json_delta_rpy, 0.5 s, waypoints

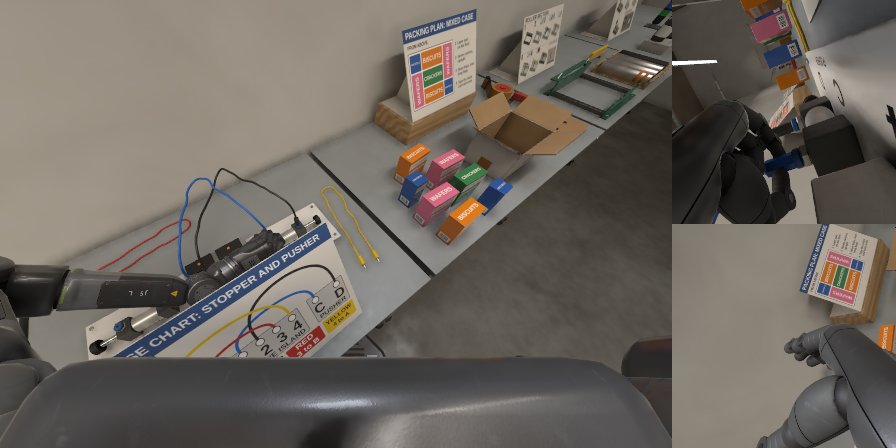R 365 -186 642, 52 85 -7, 81 -51 -27, 96, tips 15 -12 123, 21 106 124, 4 106 125, -13 107 122, -28 104 102. L 404 189 82, 96 -3 -27, 0 99 -11, 0, tips 15 -37 104, 18 -58 108, 6 -45 62, -10 -43 56, -22 -42 51. Base. Head 0 56. Camera 66 -2 641, 55 0 -83, 0 -100 0

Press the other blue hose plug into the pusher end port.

{"right": {"position": {"x": -1.2, "y": 2.1, "z": 0.8}, "rotation": {"roll": 0.0, "pitch": 0.1, "yaw": 0.0}}, "left": {"position": {"x": 0.3, "y": 0.6, "z": -7.6}, "rotation": {"roll": 0.5, "pitch": 0.3, "yaw": -0.1}, "thumb": {"thumb_x": 6.5, "thumb_y": -20.5, "thumb_z": -13.5}, "index": {"index_x": 6.1, "index_y": 24.4, "index_z": -18.3}, "middle": {"middle_x": 0.0, "middle_y": 0.7, "middle_z": 0.8}, "ring": {"ring_x": -0.1, "ring_y": -0.3, "ring_z": -0.2}, "little": {"little_x": 0.4, "little_y": 0.0, "little_z": 0.0}}, "base": {"forward": 0.1, "left": 0.2, "turn_left": 0.0}, "head": {"pan": 0.0, "tilt": -0.2}}
